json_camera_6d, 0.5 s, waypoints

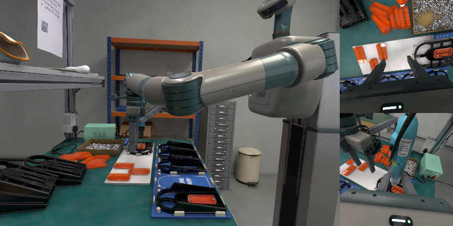R -139 33 1026, -77 59 -23, -37 -13 92, 36. L -148 134 864, -4 99 13, -5 -13 99, 79. Base. Camera 328, 4 -99 -13
{"right": {"position": [-0.139, 0.033, 1.026], "rotation": [-0.513, -0.795, -0.324, -0.373, -0.134, 0.918], "gripper": 0.036}, "left": {"position": [-0.148, 0.134, 0.864], "rotation": [-0.998, -0.033, -0.053, -0.048, -0.131, 0.990], "gripper": 0.079}, "base": [0.000, 0.000, 0.000]}

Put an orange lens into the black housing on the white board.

{"right": {"position": [-0.139, 0.039, 1.027], "rotation": [-0.507, -0.798, -0.325, -0.377, -0.134, 0.917], "gripper": 0.026}, "left": {"position": [-0.147, 0.134, 0.864], "rotation": [-0.998, -0.033, -0.053, -0.048, -0.132, 0.990], "gripper": 0.079}, "base": [0.000, 0.000, 0.000]}
